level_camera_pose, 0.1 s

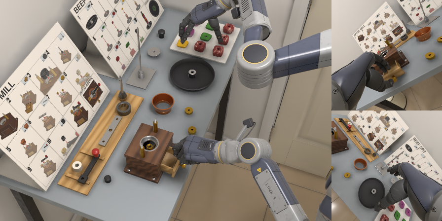R 106 915 1045, 0 100 0, -100 0 4, 96, tips 15 -12 123, 21 106 124, 4 106 125, -13 107 122, -28 104 102. L 55 1056 695, -32 94 14, 87 35 -35, 27, tips 15 -26 124, 23 -68 125, 6 -68 125, -10 -40 65, -21 -39 59. Base. Camera 1127, -1 77 64, 100 1 0
R526729511500600500400500504096t500500500i500500500m500500500r500500500l500500500 L514764424468594514587535465027t500500500i500500500m500500500r500500500l500500500 B500500500

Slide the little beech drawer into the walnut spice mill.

L521767421462591515585541467019t500496500i500505500m500504500
